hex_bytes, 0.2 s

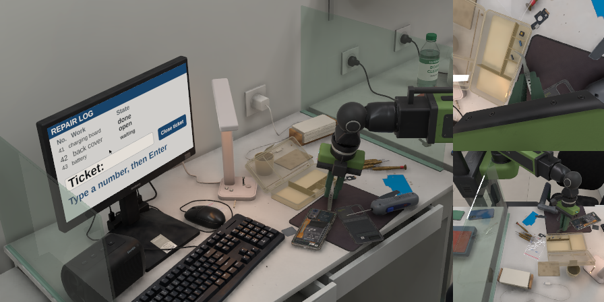R 221 984 1496, -14 96 23, 97 18 -17, 11. Camera 1010, -3 49 87, 100 5 0

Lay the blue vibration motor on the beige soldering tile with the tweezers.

81A7EB791800800800EB8
